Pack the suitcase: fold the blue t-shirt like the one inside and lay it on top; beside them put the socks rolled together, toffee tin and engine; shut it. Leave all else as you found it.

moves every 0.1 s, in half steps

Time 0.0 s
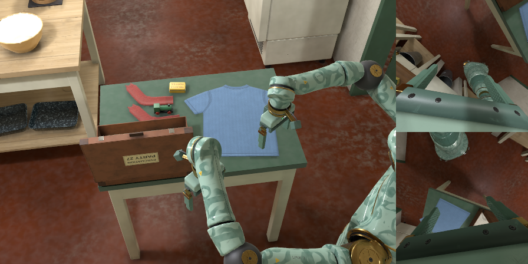C550 R553779480500600499427499431110e622731501 L496779425500600500573500568110e519748360

R502498499 L502498499
R503490505503500501500 L498488501503500501500
R502474512506502506500 L496474500506500506500
R503456521509502509500 L491458500509502509500
R504444528513502511500 L489444501513502511500
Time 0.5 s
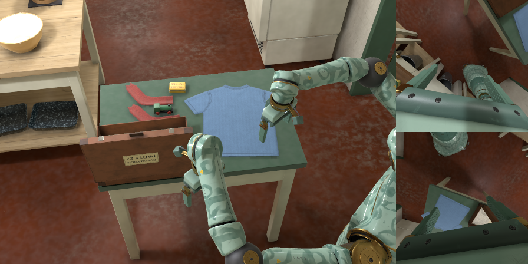C550 R554772484495600504427500432110e624728501 L495773425495600506574500568110e520746359

R504434532516504512500 L487432501514502513500
R504426537517504514500 L483426502515502515500
R503420539518504515500 L481420503518502515500
R504418541520504516500 L481416503518502515500
R504416541520506516500 L483416502518502515500
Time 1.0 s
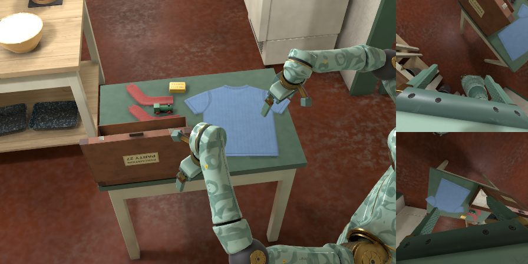C550 R554752494482596521424500435110e632717498 L490752426482596521575499566110e522740358

R504418541518504515500 L483418502519502517500
R505424538517504514500 L482424501516502516500
R505430534516504512500 L483430502515502515500
R504442528513504511500 L488440502513502511500
R502452524512502509500 L491452500509502509500
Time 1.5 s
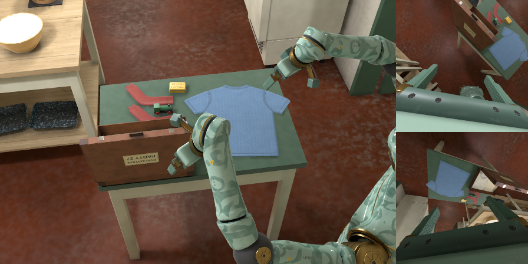C550 R555734503472590534422500438110e637710493 L486733426472590534576500565110e524734360

R501470515508502507500 L494470501506500506500
R501486506 L498488501
L500496500
hold
R501500497
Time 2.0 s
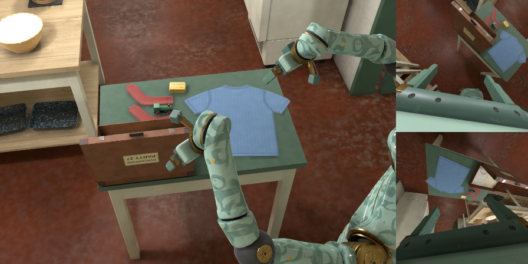C550 R555731505471588537421500438110e638709493 L485731426470589535576500565110e525733361

hold
hold
R502500499
L502498499
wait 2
L502500499
B500497502
B502490506
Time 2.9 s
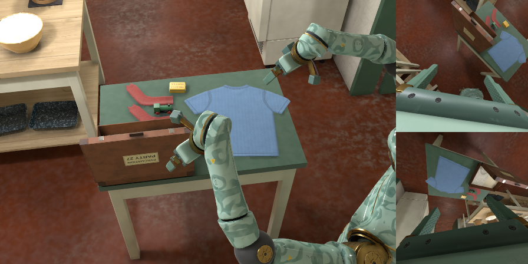C550 R555731505471588537421500438110e638709493 L485731426470589535576500565110e525733361

R504498500 B504480511
R505500504 B505470516
B506460521
L506496503501500502500 B508452526
B510445530
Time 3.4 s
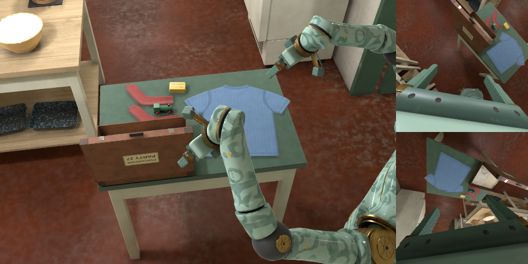C550 R558731513468588535426500433110e641709507 L494731430467588534572500570110e538733368

L502500504 B511441533
B512437535
B513434536
B513433536
B512435536
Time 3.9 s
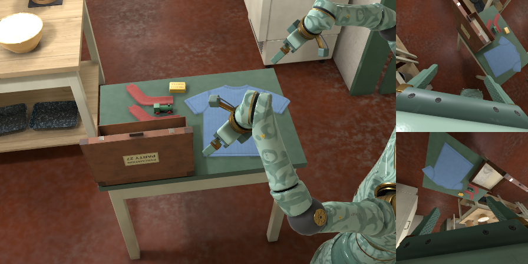C550 R562731532464588530435500424110e645709536 L509731441463588529562500578110e560733384

B512437535
B511442532
B509448528
B508454525
B507463520
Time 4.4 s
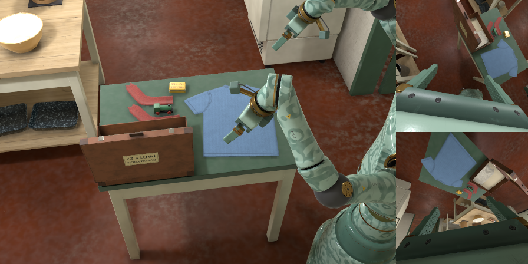C550 R563731549461588526444500417110e645709562 L520731453460588525553500585110e578733401

B505472515
B503482510
hold
R502498495
hold
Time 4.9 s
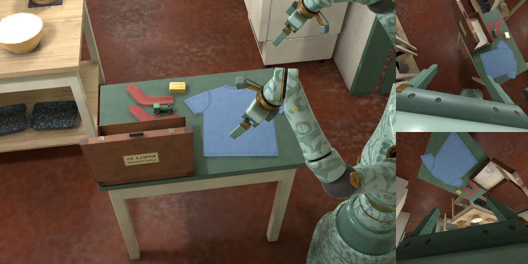C550 R563731553460588525447500415110e644709569 L523731456459588523550500587110e583733406

hold
hold
hold
B501496503
B504487508
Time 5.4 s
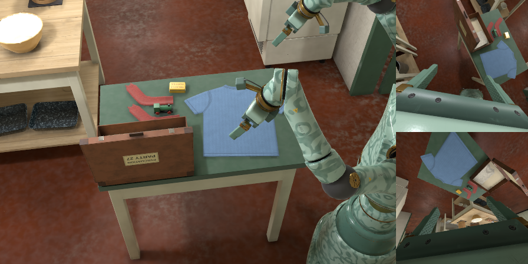C550 R562731553460588525447500415110e644709570 L523731455459588523550500587110e583733407

B508477514
B511467520
B513458525
B516452530
B518446534
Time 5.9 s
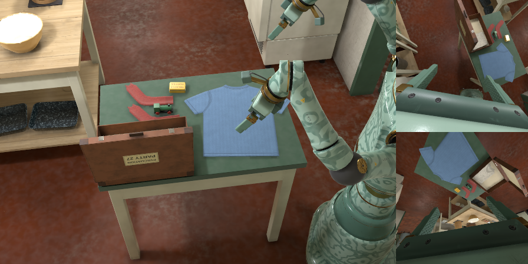C550 R559731563458588522454500411110e639709586 L528731463457588520543500590110e591733419

B520441537
B521437538
B522435539
B522435540
B522437539
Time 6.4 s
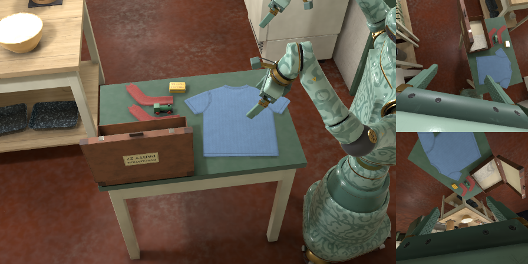C550 R550731581455588515467500406110e626709615 L534731477455588514529500596110e603733442

B521440537
B519445534
B516451531
B514458526
B511466520
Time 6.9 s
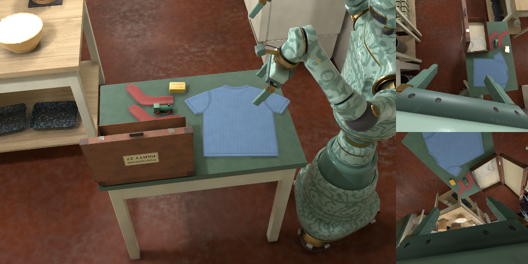C550 R541731593454588510478500402110e611709637 L536731488454588508518500598110e610733463

B508475515
B504486509
hold
hold
hold
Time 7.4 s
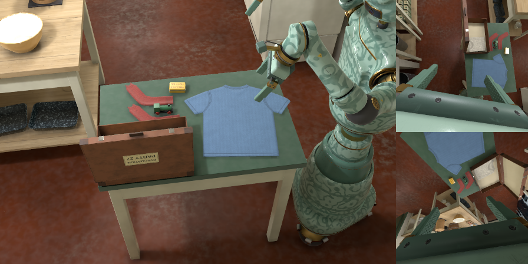C550 R538731597454588508482500402110e607709642 L538731492453588507514500599110e611733468

hold
hold
R501502502 L501500502
R502510499e500508500 L502510499e502506499
R499524498e500520500 L499524498e503518496
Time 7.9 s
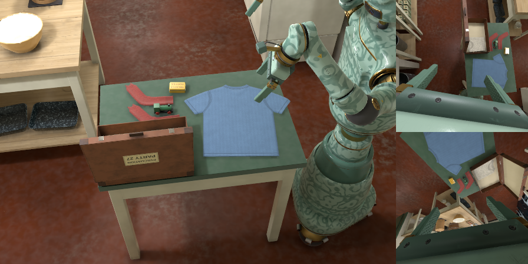C550 R538732597454588508482500402110e607710643 L537732492453588507514500599110e611734468

R497538499e498532501 L497538499e500532496
R496548502e496538505 L496550502e500542491
R499558503e492542511 L498558501e500550488
R501554502e492542511 L500554500e499548489
R502548499499500498500e492542507 L502548499e498544492
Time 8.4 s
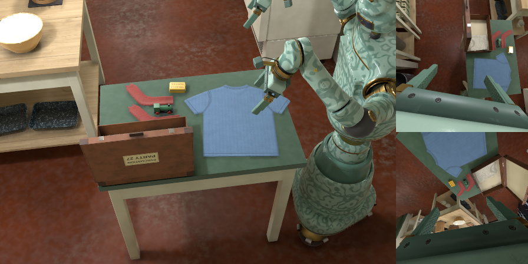C550 R537746597454588508482500402110e606720645 L536746492453588506514500599110e611746465

R500542500e493540504 L503540501e495542496
R500542500e494538506 L501542502501500497500e495542496
R501542502e493538508 L501542502e496540493
R503536501e494536506 L502536499500500500500e499538494
R504536500e496536505 L504538500e498540492
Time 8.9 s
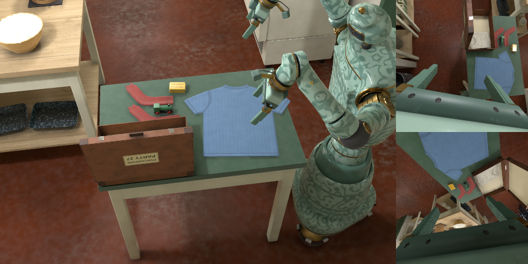C550 R537757597454589508482499402110e604730646 L536757492454588507514500599110e610757464

R504538500e496536505 L504538500e498540492
R504530500501500502500e497534504 L503530501e498534496
R505516502e500524500 L505516502e500522500
R505502502 L507502501
hold
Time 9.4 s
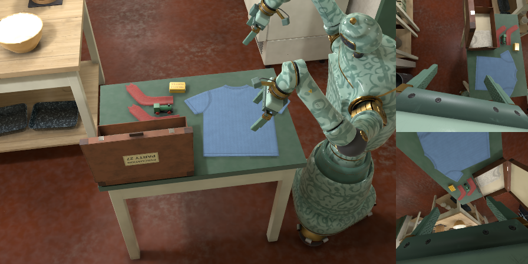C550 R538763597454588508482500402110e604738647 L537763491454588507514500599110e610764463

L503498501
hold
hold
R506516503499500498500 L504514507
R516528505500498496494 L512528514499500498494
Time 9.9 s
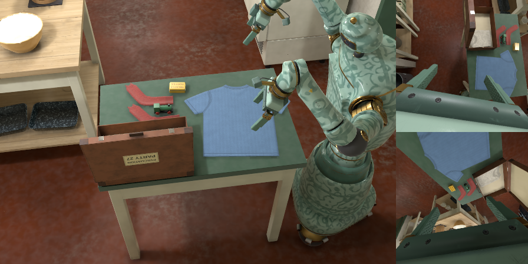C550 R538764597454589508482500402110e604738648 L538764492454588507514500599110e610764462

R520538507500498496500 L516540521500498496500
R520546507499498494496 L516546525501498493496
R523552508500498491500 L517552527500498491500
R525558509500496491495 L521558530500498491495
R529564511500496491500 L523562533500498491500
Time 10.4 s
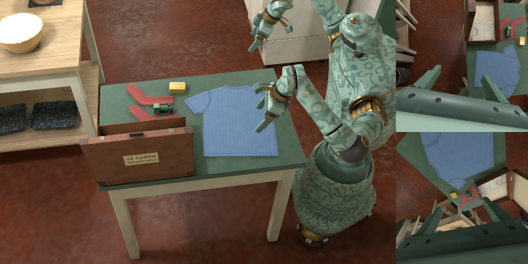C550 R544777599459591507485500401095e602741656 L542778499459591505512500599095e612769459

R532568512499496489494 L524568535499498489494
R535572513499496489500 L526574538500498488500
R535576513499496489494 L527578540500496488494
R537580514499496487500 L529578541500496488500
R539584513499496487494 L530582543499498487494
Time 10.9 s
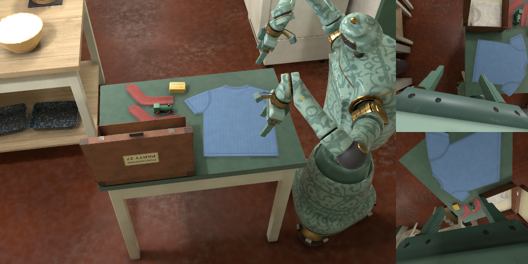C550 R553798602468595505488501401083e598748666 L549798509468595503509499600083e611774457

R539586513498496488500 L531584544499498487500
R540588515498496488494 L532586546499496487494
R540586515499496487500 L531586544500496488500
R540586515499496487494 L529586545500496488494
R540586515499496487500 L531586544499498487500
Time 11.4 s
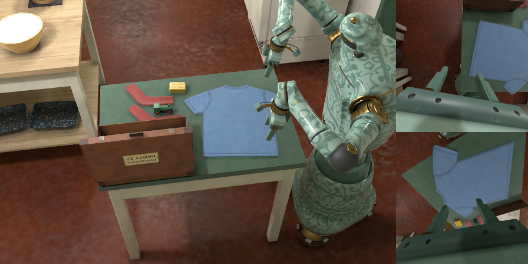C550 R564821606479598503492501400065e592758673 L557821521479598502505499600065e605779459

R538584516499494487494 L529584545499498487494
R537582514498494488500 L529582544500496488500
R536578512498496488495 L528576539499496489495
R536574512499496489500 L527572537499498489500
R534570511500496491496 L525570537500498491496
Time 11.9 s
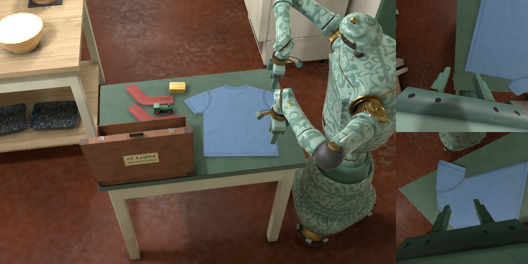C550 R573843609490599501497501400054e587770678 L564843532490599500502500600054e596784465

R531564510500496491500 L524566535501498490500
R526558511500498491496 L522558531501498493497
R524552510500498491500e490528503 L519550526501498493500
R523546508499498494500e492522502 L518546524501498493497
R520540507499498494500 L516540521500498496500
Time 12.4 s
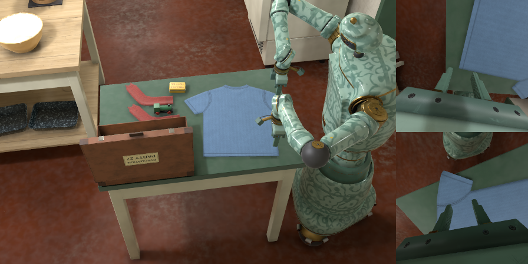C550 R581859612498600500499500400046e584778679 L569859541497600500500500600044e588791471

R517532506500498496500 L511532517500498496500
R511518503 L508516510
R504504500500500500497
R500498500500500500497
hold
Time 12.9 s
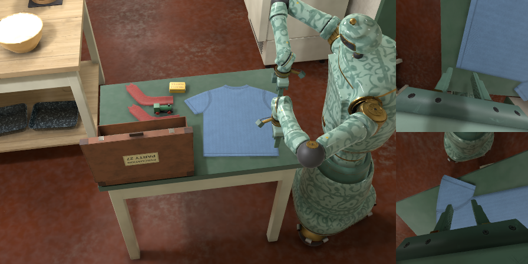C550 R583863612500600500500500400043e583781679 L571864543500600500499500600044e586794473

R500500500
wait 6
R500498500
hold
hold
hold
R502510504 L503510505
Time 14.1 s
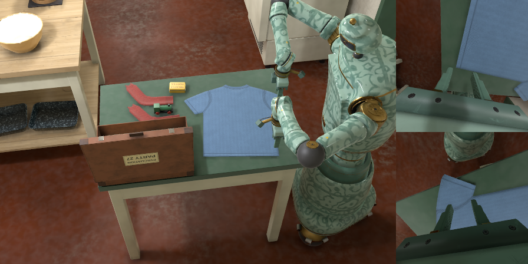C550 R582863612500600500500500400043e583781679 L571864543499600500499500600044e586794473

R503522510 L506522511
R505532513 L508532514
R505538513 L507536517500502500500
R508540514499500498500 L507538517
R508540514 L509538516
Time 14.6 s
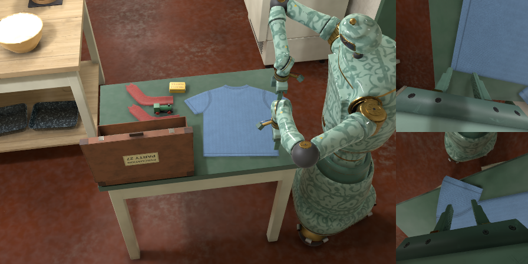C550 R584873616501600500500500400043e583787681 L573873547500600500500500600044e582799477

R507534512500500500500 L509534513
R505524509 L506526511
R503514505 L503514505
L501502502500500500500
hold
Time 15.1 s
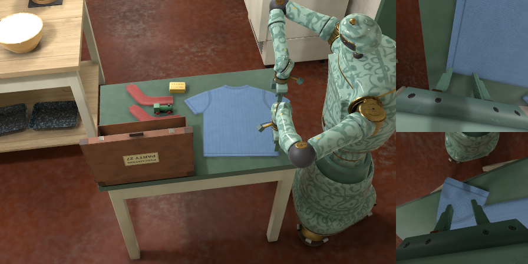C550 R584878618500600500500500400043e582790682 L574878549500600500500500600044e581803479

hold
hold
hold
hold
L499500498
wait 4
R500502500 L502502499
R500504500 L502504499
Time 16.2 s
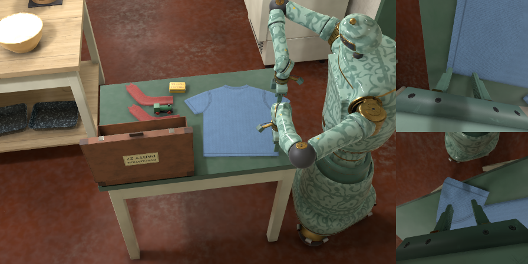C550 R584878617500600500500500400043e582790682 L573878549500600500500500600044e581803479

R503504501 L500504500
R503504501 L500504500
R500504500 L503504501
R500504500 L503504501
R500504500 L500504500
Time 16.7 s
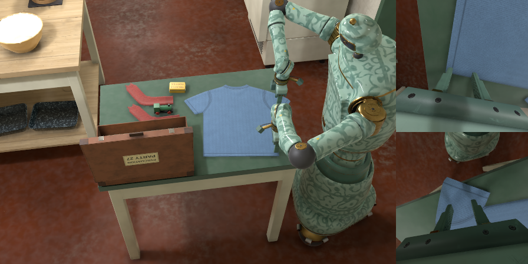C550 R584880617500600500500500400043e582791681 L573880549500600500500500600044e581804479

R503504501 L500504500
R503504501 L500504500
R500504500 L500504500
R500504500 L503504501
R500504500 L503504501
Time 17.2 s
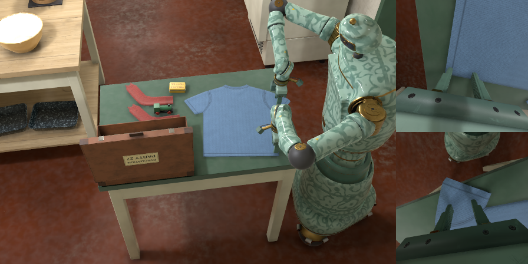C550 R584881618500600500500500400043e582792681 L573881549500600500500500600044e581805479

R502504499 L502504499
R502504499 L500506500
R501504502 L500506500
R501504502 L502504499
R502504499 L502504499
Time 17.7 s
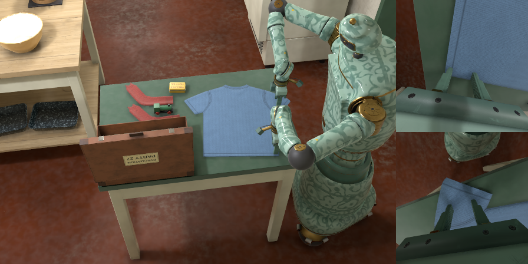C550 R584882618500600500500500400043e582793681 L573882549500600500500500600044e581806480

R502504499 L500504500
R500504500 L500504500
R500504500 L500504500
R500504500 L500504500
L500504500
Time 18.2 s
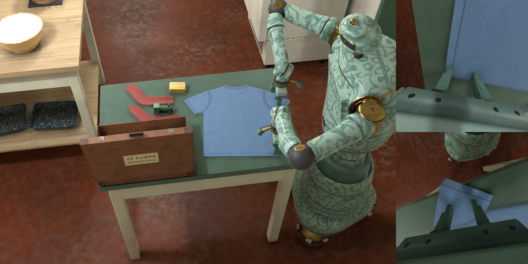C550 R584884618500600500500500400043e581794681 L573883549500600500500500600044e581807480

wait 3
R502502499
R502504499
hold
hold
R500504500
hold
hold
R500504500500500500495 L501504502500500500494
hold
R502504499500500500495 L502504504500500500495
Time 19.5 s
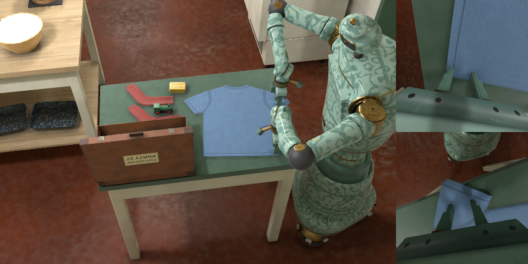C550 R584884617500600500500500400034e581794681 L573883549499600500500500600034e581807480

R501504497 L501504506
R501504497502500499494 L501504506499500498494
L501504506
R502504499500500500495 L501504506502500499496
L501504506
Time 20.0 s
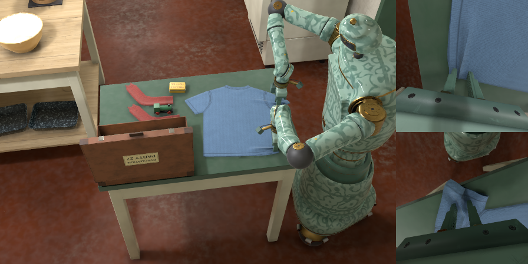C550 R584884617500600500500500400024e581794680 L573883550500600500500500600024e580807481

R502504499500500500494 L501504506500500500494
R501504497 L501504506
R501504497502500499495 L501504506500500500495
L501504506
R502506499500500500496 L501504506502500499496
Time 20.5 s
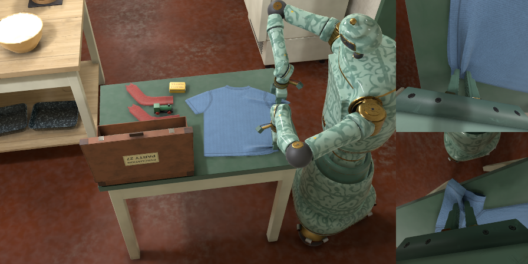C550 R584884616500600500501500400011e580794679 L573883552499600500500500600010e579807483

L501504506
R502504499499500498496 L501504506500500500497
L501504506
L501504506
R501504497 L501504506
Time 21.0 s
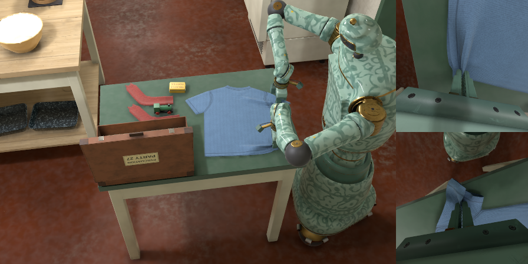C550 R584884616500600500501500400004e580794679 L573883553499600500500500600005e578807484

L501504506
hold
hold
hold
R500506500
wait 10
R499500498 L499500503501500497500
R497492499 L499496503
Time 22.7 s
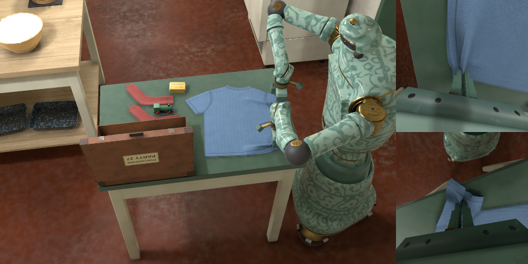C550 R584884616501600500501500400004e580794679 L573883553500600500500500600005e578807484

R496486500 L496492502
R494480501 L496488502
R491474500 L496484500501500497500
R488472500501500497500 L493484499501500497495
R484470500 L491482500500498496500
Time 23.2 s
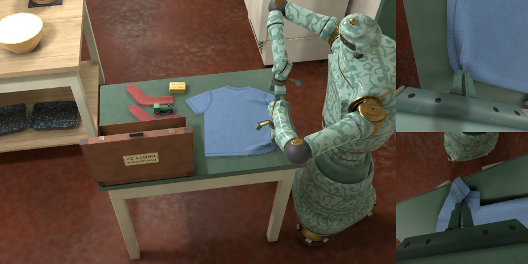C550 R582878616501600500501500400004e581790680 L572880554502600500500500600003e578805484

R481468499501500497500 L489480501500500496500
R477466499 L487480501500500496500
R472464499501502497500 L484480500500500496500
R469464501500502496500 L481478499501500493500
R463466500500500496500 L479478500500500491500
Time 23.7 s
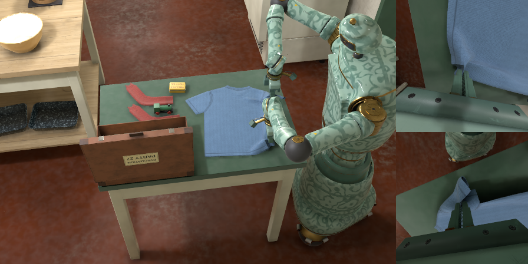C550 R575869616504600500500500400004e583785681 L568875554507600500500500600003e578801485

R457468501500500496500 L477480499500500491500
R454472500500500496500 L474484498500500491500
R450476500500500496500 L470486500501498490500
R447480499501500493500 L470488500500498488500
R445486500501500493500 L468490499500500488500
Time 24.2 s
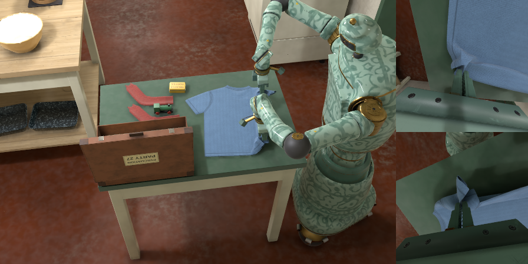C550 R562862616510600500500500400004e582782678 L560870554517599500500500600003e577799487

R446492502500500496500 L468494499499500489500
R448500501500500496500 L470498500499500489500
R448504501500500496500 L470502500500500491500
R450510500500500496500 L471506498501500490500
R452514499500500496500 L472508499501500490500
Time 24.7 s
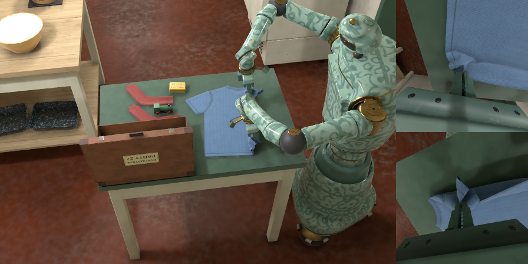C550 R547862616515599500500500400004e579784672 L552870553527596500500500600003e574801493

R457520501500500496500 L475510500500500491500
R462522501501500497500 L478512501498500492500
R466526500501500497500 L482516501499500494500
R470526500 L486516499500500496500
R475528500501500497500 L487514498500498496500
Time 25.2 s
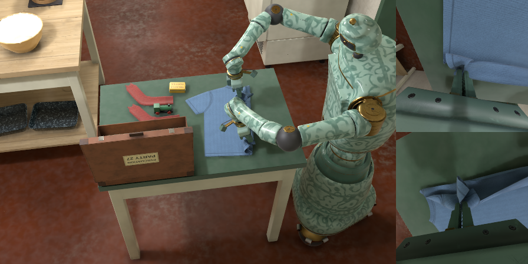C550 R537869616519598500500500400004e574790664 L546874553534594500500500600003e572805499

R479526500 L488514500500498496500
R484526500 L491516500501500497500
R487524501500500500500 L494514501501500497500
R491522500 L496512500
R493520499 L495512498
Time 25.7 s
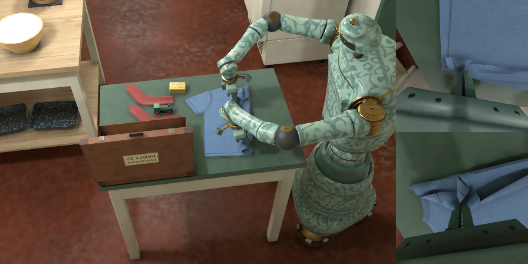C550 R533876616521598500500500400004e572796660 L543878553537593501499500600003e572808502

R493516499 L497510499
R496512500 L498506501499500498500
L500502500
hold
hold
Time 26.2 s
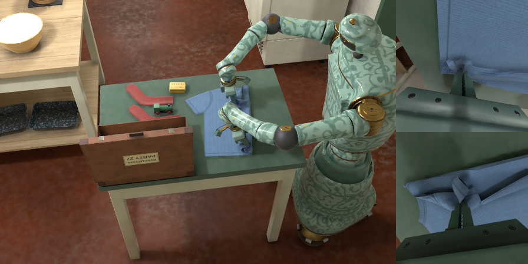C550 R532879616520598500500500400004e572798659 L543880553538592500499500600003e571809504

hold
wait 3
R504490500499500498500 L504494500
R506480499500500496500 L504486500501500497500
R509472500 L506480499502502495500
R512468500500500496500 L509478500501502493500
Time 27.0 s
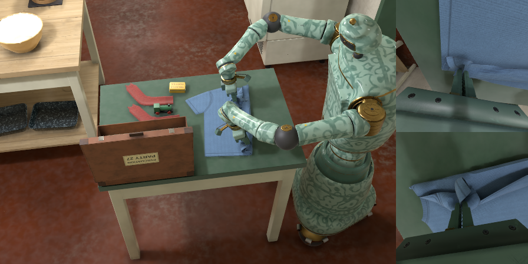C550 R533874616523597500500500400004e572796659 L544877553541591501500499600003e571808503

R516466500500500496500 L512478498500500491500
R521466500502500495500 L515478499500500491500
R523466501501500493500 L518480499500500491500
R525470500501500493500 L518482499500500491500
R528478501499500494500e507480508 L521488500499500489500
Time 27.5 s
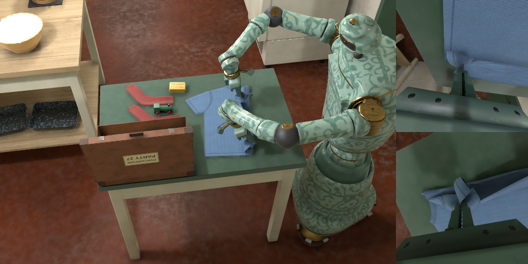C550 R538866616528596500500500400004e574790661 L548872553548588500500500600003e571806503

R532488501500500491500 L522494499499500489500
R532492501500500491500 L522498499500500491500
R534496500500500491500 L522502499500500491500
R531496499501500493500 L522500499501500493500
R530496502501500493500 L523500501501500493500
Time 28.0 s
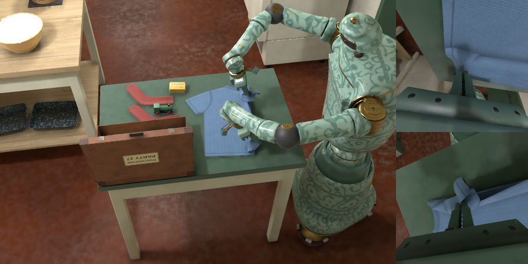C550 R547865616535594500500500400004e575788664 L553872553555584500500500600003e572805503

R528496501501500493500 L519500501501500493500
R522498499 L513502499
L509500500
R504498500499500498500
R503498501
